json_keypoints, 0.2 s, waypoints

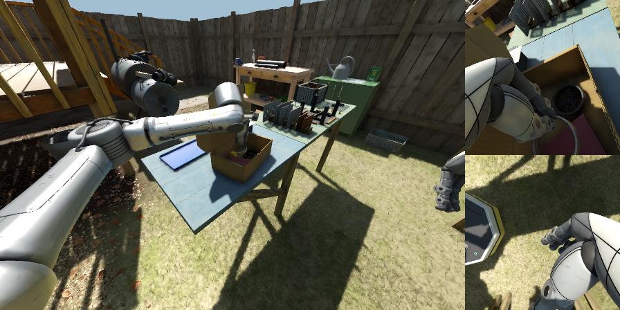R 340 -521 185, -79 16 -59, 60 2 -80, 104, tips 9 -10 133, 25 112 135, 7 113 135, -11 113 131. L 711 -44 117, 0 0 -100, -94 35 0, 0, tips 17 -42 134, 25 -55 136, 7 -57 135, -11 -51 132. Base. Head 0 36. Camera 142 -3 459, 81 0 -58, 0 -100 0
{"right": {"points": [435.1, -539.8, 256.0, 302.9, -522.7, 234.2, 377.5, -519.6, 135.6], "thumb": [8.8, -10.0, 133.1], "index": [24.9, 112.3, 134.9], "middle": [6.5, 112.7, 135.3], "ring": [-11.4, 113.1, 131.3]}, "left": {"points": [711.2, -43.5, 237.4, 701.7, -40.2, 117.4, 720.5, -47.1, 117.4], "thumb": [17.1, -41.7, 134.0], "index": [24.6, -54.8, 135.6], "middle": [6.7, -57.2, 135.1], "ring": [-11.2, -51.3, 131.6]}, "base": [0.0, 0.0, 0.000], "head": [-0.001, 0.620]}

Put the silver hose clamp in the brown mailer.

{"right": {"points": [435.3, -539.6, 256.0, 303.2, -522.5, 234.3, 377.6, -519.4, 135.6], "thumb": [8.8, -9.9, 133.1], "index": [24.9, 112.2, 134.9], "middle": [6.5, 112.7, 135.4], "ring": [-11.4, 113.0, 131.4]}, "left": {"points": [711.7, -42.6, 203.4, 702.1, -39.1, 83.4, 720.9, -46.1, 83.4], "thumb": [16.1, -50.8, 131.0], "index": [23.5, -49.8, 133.7], "middle": [6.5, -56.0, 134.8], "ring": [-11.2, -52.1, 131.6]}, "head": [-0.002, 0.621]}
